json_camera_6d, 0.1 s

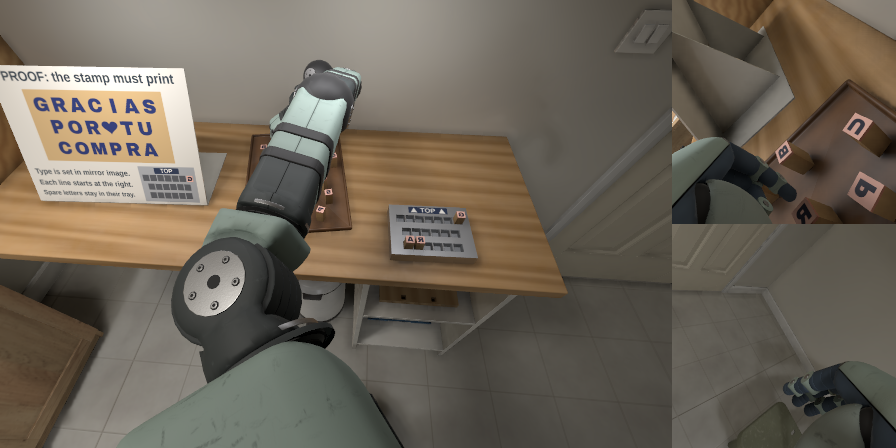R 473 364 203, 1 58 81, 98 -17 11, 81, tips 13 -10 103, 18 89 104, 3 90 105, -11 90 102. L -133 -214 803, 1 58 82, 97 -19 13, 15, tips 13 -20 105, 13 -59 106, 6 -36 62, -8 -34 56. Base. Head 58 54. Camera 581, 0 -58 -81
{"right": {"position": [0.473, 0.364, 0.203], "rotation": [-0.200, -0.796, 0.571, 0.980, -0.166, 0.113], "gripper": 0.081, "thumb": [0.013, -0.010, 0.103], "index": [0.018, 0.089, 0.104], "middle": [0.003, 0.090, 0.105], "ring": [-0.011, 0.090, 0.102]}, "left": {"position": [-0.133, -0.214, 0.803], "rotation": [-0.232, -0.794, 0.562, 0.973, -0.195, 0.127], "gripper": 0.015, "thumb": [0.013, -0.020, 0.105], "index": [0.013, -0.059, 0.106], "middle": [0.006, -0.036, 0.062], "ring": [-0.008, -0.034, 0.056]}, "base": [0.000, 0.000, 0.000], "head": [1.013, 0.949]}

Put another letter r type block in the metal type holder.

{"right": {"position": [0.473, 0.364, 0.203], "rotation": [-0.200, -0.797, 0.570, 0.980, -0.165, 0.113], "gripper": 0.081, "thumb": [0.013, -0.010, 0.103], "index": [0.018, 0.089, 0.104], "middle": [0.003, 0.090, 0.105], "ring": [-0.011, 0.090, 0.102]}, "left": {"position": [-0.132, -0.208, 0.811], "rotation": [-0.232, -0.794, 0.562, 0.973, -0.194, 0.127], "gripper": 0.014, "thumb": [0.013, -0.020, 0.105], "index": [0.013, -0.059, 0.105], "middle": [0.006, -0.036, 0.062], "ring": [-0.008, -0.034, 0.056]}, "base": [0.000, 0.000, 0.000], "head": [1.011, 0.949]}
